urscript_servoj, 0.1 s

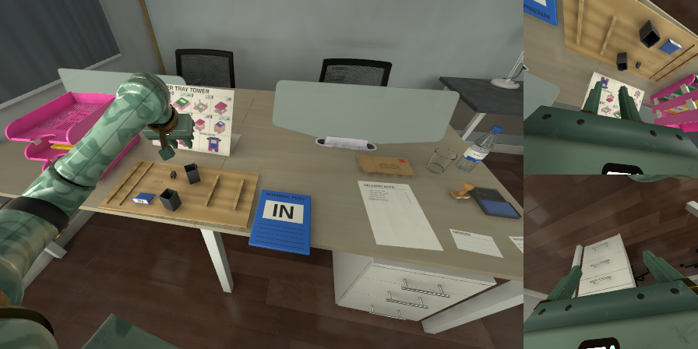R joints -45 -3 19 122 39 -59 -8, 169 -327 724, 41 0 -91, -2 100 0, 110. L joints 40 50 -16 111 86 -129 90, 518 406 1052, 46 20 -87, -37 93 2, 30. Torso joints 364. Base. Head 20 44. Camera 134 26 1405, 68 25 -69, 34 -94 0
servoj([-0.7861, -0.0478, 0.3315, 2.1338, 0.6812, -1.0252, -0.1448]) # right
rq_move(0) # right
servoj([0.6996, 0.8723, -0.2814, 1.9388, 1.5033, -2.2455, 1.5623]) # left
rq_move(185) # left
set_torso([0.364])
set_base([0.000, 0.000, 0.0000])
set_head([0.3485, 0.7673])

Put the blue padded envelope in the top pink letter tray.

servoj([-0.7861, -0.0487, 0.3313, 2.1342, 0.6799, -1.0251, -0.1447]) # right
servoj([0.6992, 0.8725, -0.2808, 1.9382, 1.5033, -2.2449, 1.5613]) # left
set_base([-0.002, -0.028, 0.0047])
set_head([0.3475, 0.7691])
